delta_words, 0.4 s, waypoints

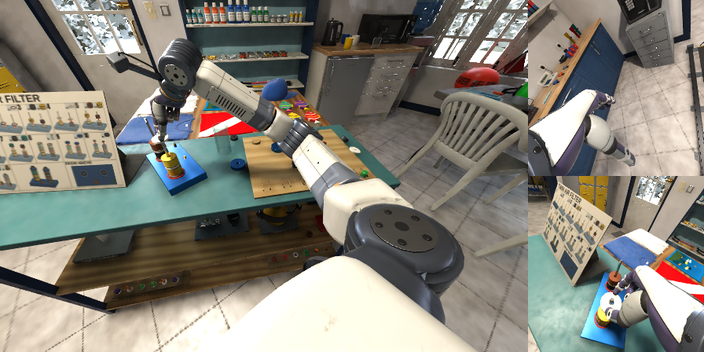R -298 260 446, -31 92 -22, -58 0 82, 16, tips 15 24 124, 15 67 126, 7 44 65, -10 43 57, -22 41 52. L -569 242 -544, 0 100 0, 64 0 77, 96, tips 15 12 123, 21 -106 124, 4 -106 125, -13 -107 122, -28 -104 102. Base. Head -43 44. Camera 446, 0 69 72, 100 0 0

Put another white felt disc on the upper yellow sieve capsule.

R down 56 tipaway 0 close 15t500506499i501494499m500500500r500499500l500500500 L right 0 B500500500 E502499
